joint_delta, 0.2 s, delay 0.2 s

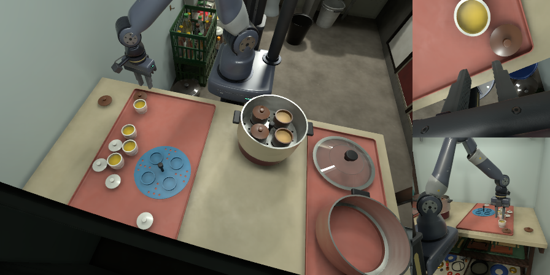R joints 55 30 99 0 52 -47, 285 -328 105, -1 1 -100, -15 -99 -1, 32. Torso joints 476. Base. Camera 835 60 738, -50 -12 -86, -25 97 1

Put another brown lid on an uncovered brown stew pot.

R540573438497486462500 B500500500
